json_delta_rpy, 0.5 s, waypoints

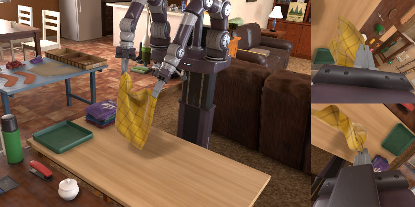R 515 -71 1257, 14 3 -99, 66 -74 7, 3. L 517 120 1196, 55 -9 -83, 77 44 47, 2. Base. Camera 1546 858 1711, -75 -53 -40, -60 80 5

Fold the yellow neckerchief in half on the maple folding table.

{"right": {"position": {"x": 0.1, "y": -12.6, "z": 0.0}, "rotation": {"roll": -3.1, "pitch": -1.3, "yaw": 17.6}, "grip": 0.04}, "left": {"position": {"x": -0.2, "y": 8.9, "z": 26.9}, "rotation": {"roll": 5.9, "pitch": 7.7, "yaw": -7.2}, "grip": 0.00}}
